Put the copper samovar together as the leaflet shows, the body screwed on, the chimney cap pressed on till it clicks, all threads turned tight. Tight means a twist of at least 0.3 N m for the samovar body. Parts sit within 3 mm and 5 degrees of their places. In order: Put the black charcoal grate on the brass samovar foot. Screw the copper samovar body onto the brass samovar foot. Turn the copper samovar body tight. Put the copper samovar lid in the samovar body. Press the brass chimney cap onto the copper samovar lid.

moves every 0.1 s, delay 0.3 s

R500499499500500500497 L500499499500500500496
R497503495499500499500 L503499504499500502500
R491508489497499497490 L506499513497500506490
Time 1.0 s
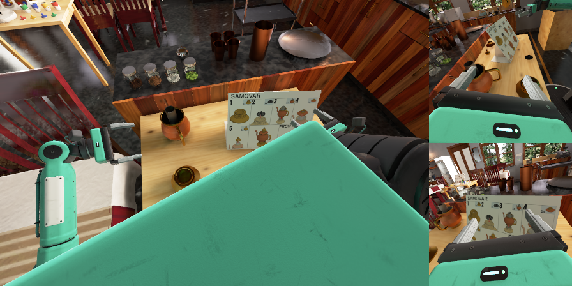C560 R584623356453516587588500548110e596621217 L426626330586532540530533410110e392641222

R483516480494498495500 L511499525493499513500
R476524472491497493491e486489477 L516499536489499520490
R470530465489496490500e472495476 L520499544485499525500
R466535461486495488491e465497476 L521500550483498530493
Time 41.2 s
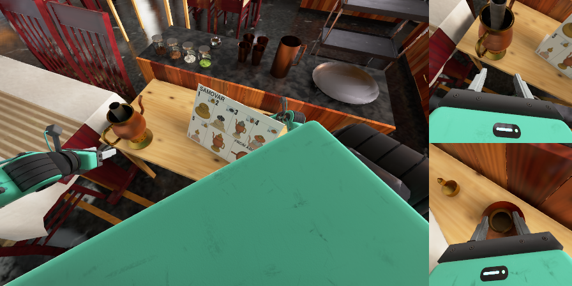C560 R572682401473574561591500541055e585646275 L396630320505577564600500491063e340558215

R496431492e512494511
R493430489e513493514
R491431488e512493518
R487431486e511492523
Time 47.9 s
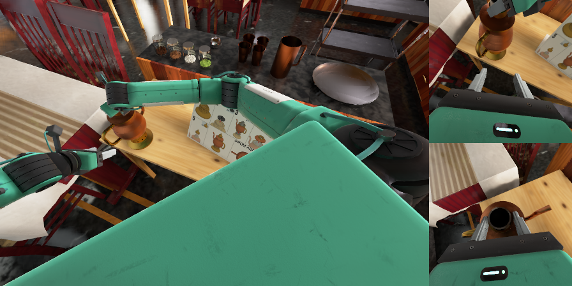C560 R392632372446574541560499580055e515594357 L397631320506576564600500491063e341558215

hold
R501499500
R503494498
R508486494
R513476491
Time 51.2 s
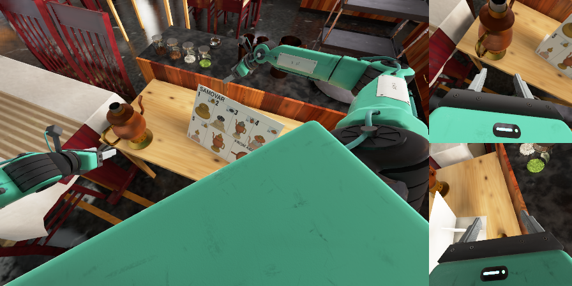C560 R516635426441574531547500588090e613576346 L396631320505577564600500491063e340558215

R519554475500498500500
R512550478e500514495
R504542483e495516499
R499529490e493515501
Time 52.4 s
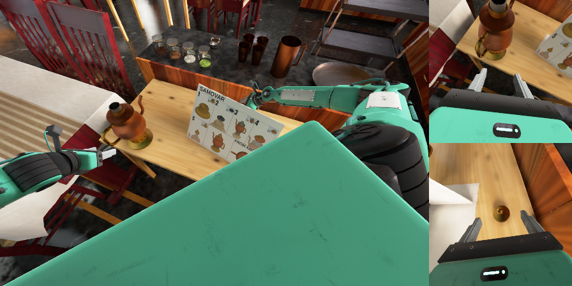C560 R530675413439574529543500590090e617585338 L396630320505577564600500491063e340558215

R499499499
R498499499
R498498499
hold
R500499498
hold
R500500499500500500496
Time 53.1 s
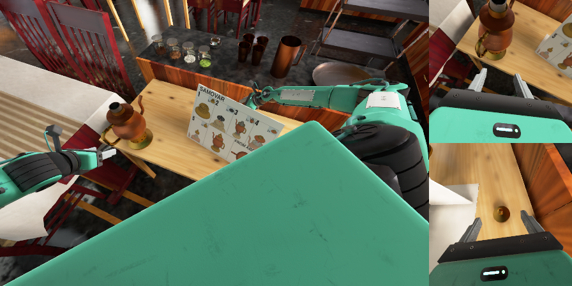C560 R529675413439574529543500590090e617585338 L396630320505577564600500491063e340558215

R497505500
R493512501500501500490
R490520503
R488523505501500500496
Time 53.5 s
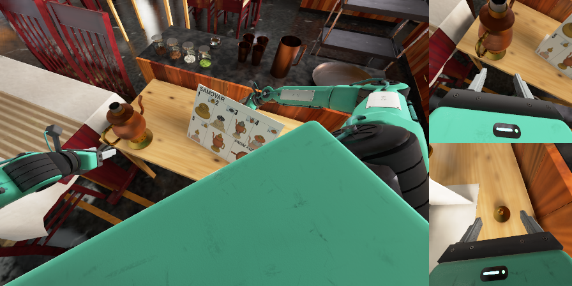C560 R529675413439574529543500590086e617585338 L396630320505577564600500491063e340558215

R488523504
R489520504
R493514503500501500500
R496508501
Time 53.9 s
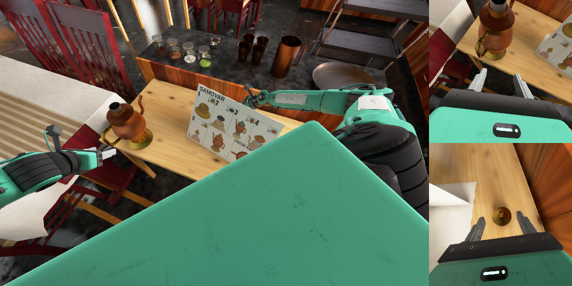C560 R525684414439573529543500590072e610594340 L396630320505577564600500491063e340558215

R499503500
hold
R500499499
R500499499500500500460
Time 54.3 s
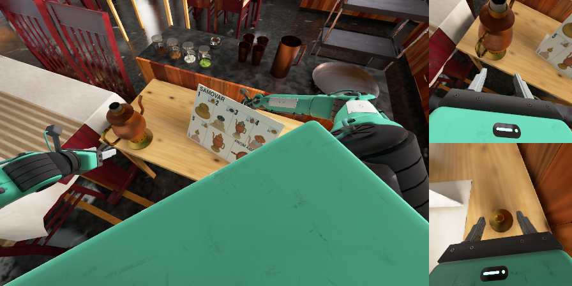C560 R522690416439573530544500590072e607598340 L396630320505577564600500491063e340558215

R500499499500500500460
R500499499500500500460
R500499499500500500490
R500499499500500500490
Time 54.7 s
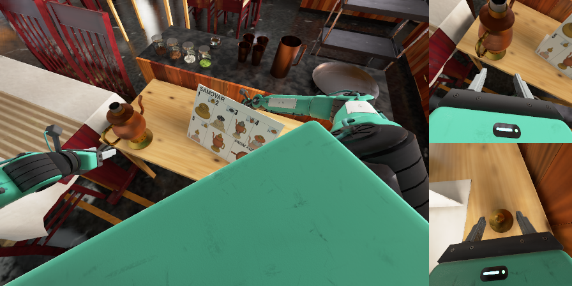C560 R522690416439573530544500590053e607598340 L396630320505577564600500491063e340558215

R500499499500500500490
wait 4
R499490501
R497478504
R494464511
R490454517
R484448521
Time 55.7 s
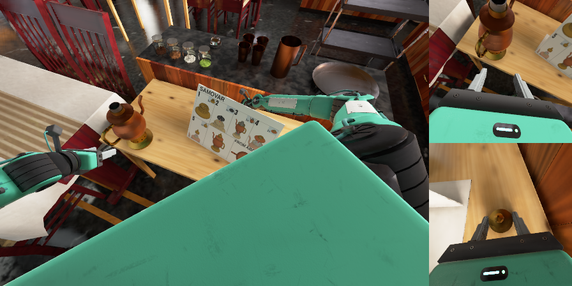C560 R522689416439574529544500590053e607597340 L396630320505577564600500491063e340558215

R480447522
R475446522
R473448519500501500500
R469449516
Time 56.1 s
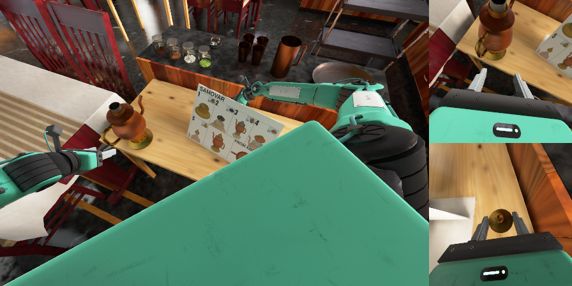C560 R517669424439574530544500590053e607588346 L396630320505577564600500491063e340558215

R466450513501501500500
R462451508501501501500
R459453504
R457456499500501500500
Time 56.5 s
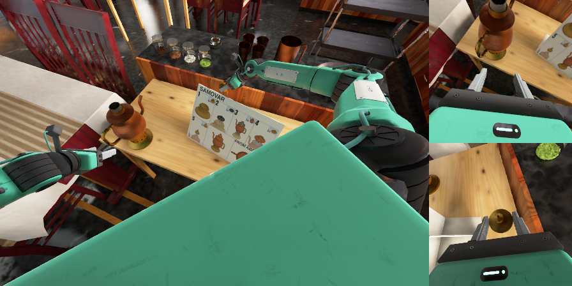C560 R505647432439574530545500589053e601582352 L396630320505577564600500491063e340558215

R454459493500502500500e472489518
R452463487
R450466483
R450472478500501500500
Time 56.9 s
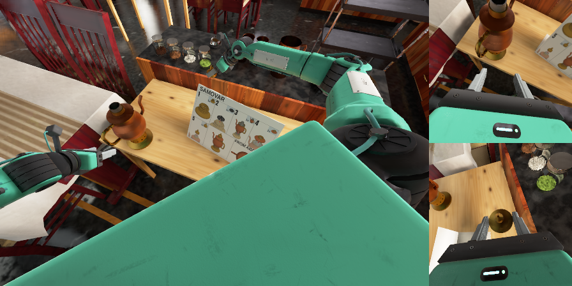C560 R487628434440573531546500589053e591578359 L396630320505577564600500491063e340558215

R450475474
R450478469500501500500
R451482466500501500500
R451486463e464498509
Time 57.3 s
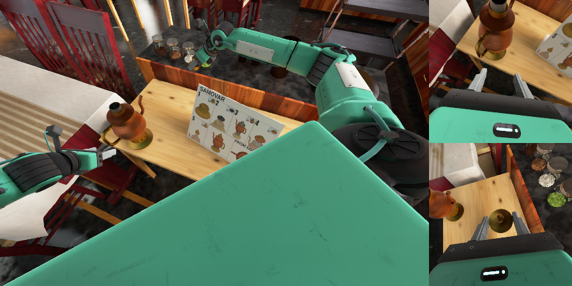C560 R469617428440573532548500588053e583576363 L396631320505577564600500491063e340558215

R453489462500501500500e463498508
R454492460500502500500e461501506
R455495458e459503504
R457498457
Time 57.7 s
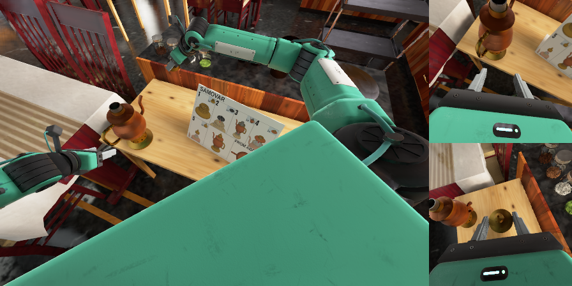C560 R445609412441574533549500587053e565575368 L396631320505577564600500491063e340558215

R458500456500501501500
R459503455
R460505454500501500500
R462509454
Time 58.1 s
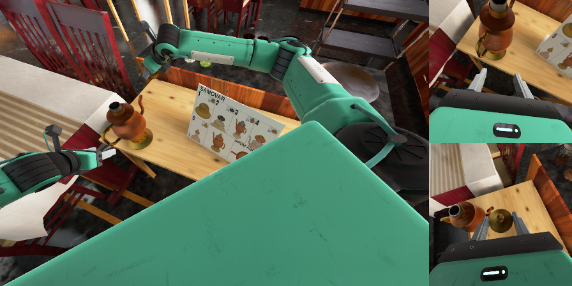C560 R426608395442574534551500586053e548577369 L396630320505577564600500491063e340558215

R465511455500501500500
R472513463e465509490
R480513473e475506492
R490510484
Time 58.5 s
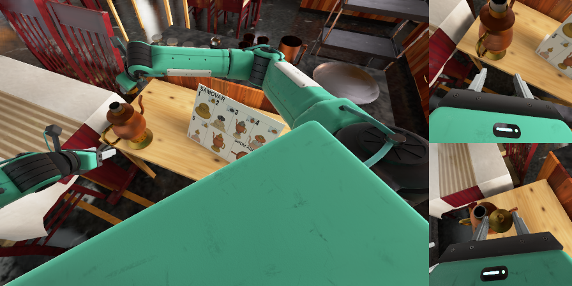C560 R409611376442574535552500585053e530581366 L396630320505577564600500491063e340558215

R497507491
hold
R501501499
hold
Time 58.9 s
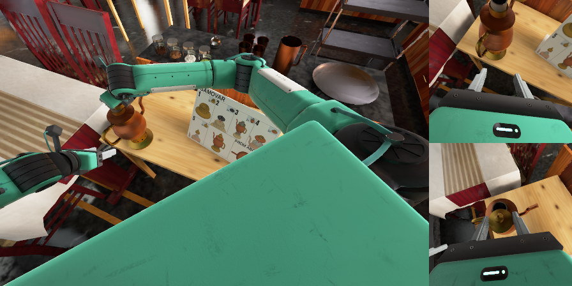C560 R401616367443574536553500585053e524583364 L397631320506577564600500491063e341558215

R501499499
hold
hold
hold
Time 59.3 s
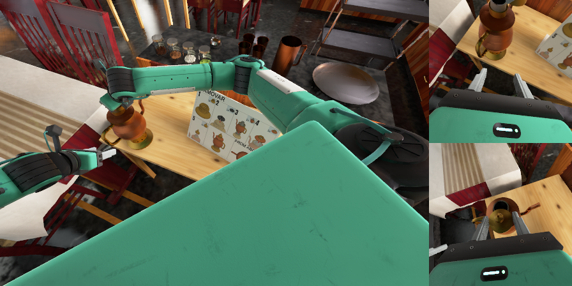C560 R400617366442574536553500585053e523584364 L397630320506576564600500491063e340558215

hold
hold
R503499500
R504499500
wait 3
R493499505
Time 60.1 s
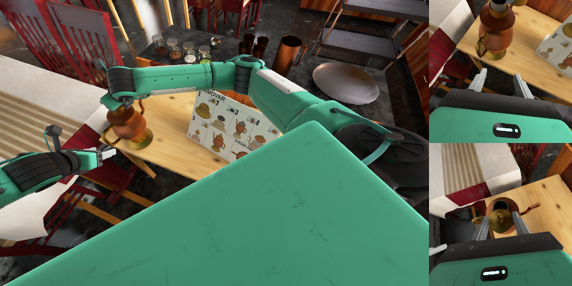C560 R401617366442574536553500585053e524584364 L397630320506576564600500491063e340558215

R484501511501500501500
R479505515
R480510514
R488513509501501500500
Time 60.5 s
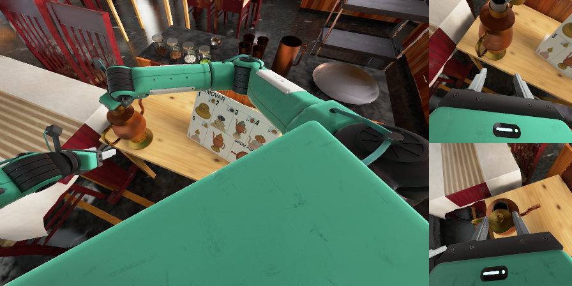C560 R397618368442573536553500585053e521584363 L396630320505576564600500491063e340558215

R496514503
R502513500
R502511499
R503512500
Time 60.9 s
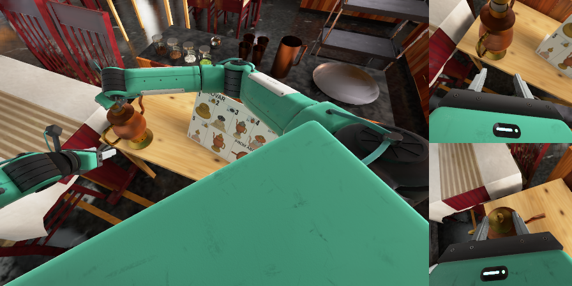C560 R392623372443573537554499584053e516586361 L397631320506577564600500491063e341558215

R503510500
R503510500
hold
R503506500499500498500
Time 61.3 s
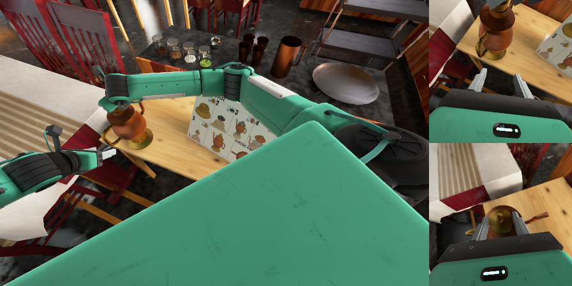C560 R391626373441572537553499585053e516588360 L397630320505576564600500491063e340558215

R503503500
R503499500
R503496500
hold
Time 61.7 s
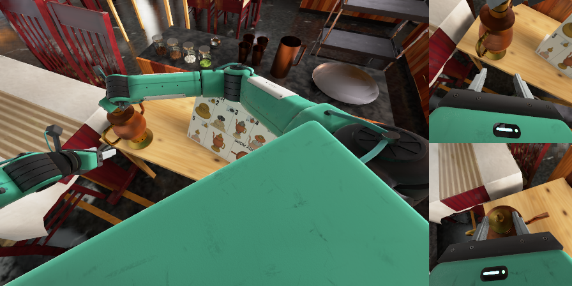C560 R391626373441572537553500585053e516588360 L396631320506576564600500491063e340558215

hold
R503497500
R503499500500500500527
hold
hold
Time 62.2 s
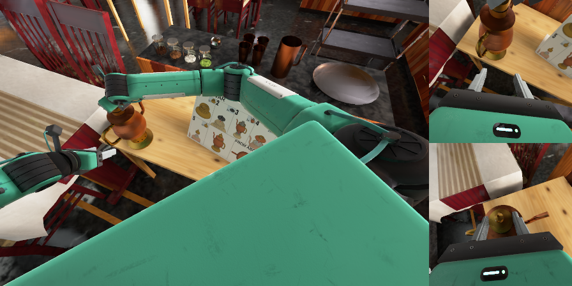C560 R391626372442573537553500585053e516588360 L397630320506577564600500491063e341558215

hold
R502498499
R506490497
R511480494
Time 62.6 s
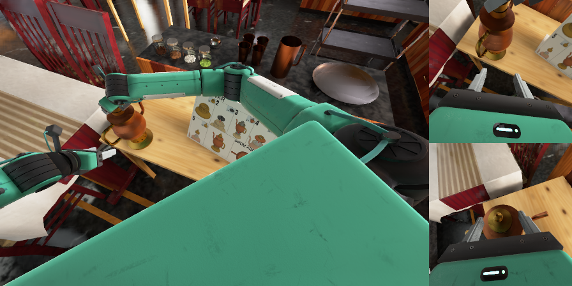C560 R392626372442573537553500585080e516588360 L397630320505576564600500491063e340558215

R515470491
R518464489e511484509
R521462486e513482510
R525461485e516482510
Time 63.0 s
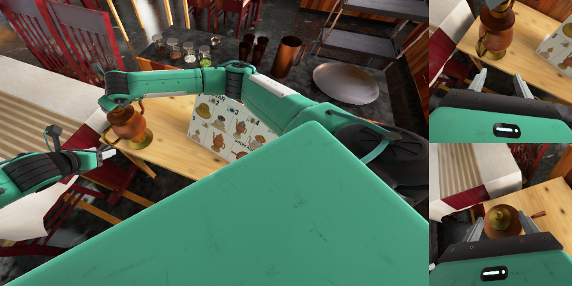C560 R394623371442573537553500585080e518586361 L397630320506577564600500491063e341558215

R526466484
R524472485
R518483489
R510490493499499500500
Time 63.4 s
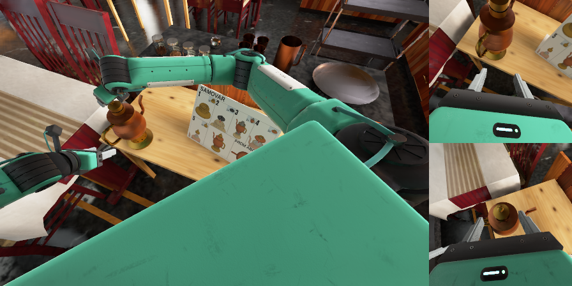C560 R402607366442573537553500585080e524579365 L397630320506576564600500491063e341558215

R505496497
R503497499
hold
hold
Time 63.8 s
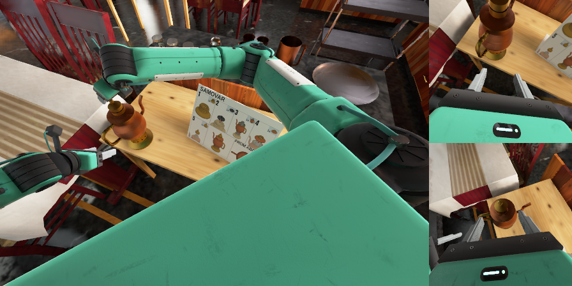C560 R409599361442573536553500585080e529576367 L396631320506576564600500491063e340558215

hold
hold
hold
hold
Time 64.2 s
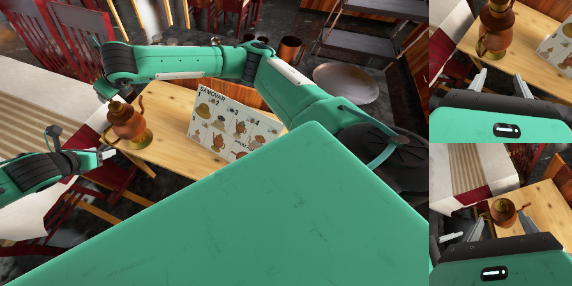C560 R409599361442573536553500585080e529576367 L396631320506576564600500491063e340558215

hold
hold
hold
hold
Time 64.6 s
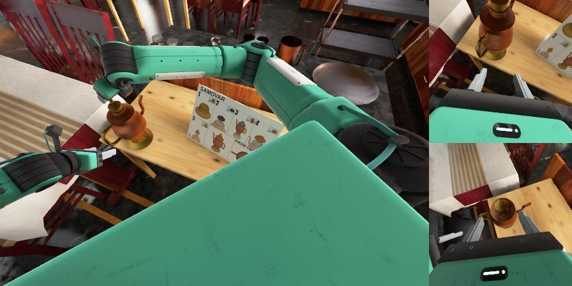C560 R409599361442573536553500585080e529576367 L396631320506576564600500491063e340558215

hold
hold
hold
hold
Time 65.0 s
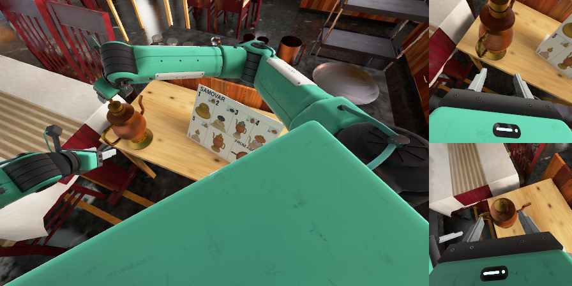C560 R409599361442573536553500585080e529576367 L396631320506576564600500491063e340558215

done
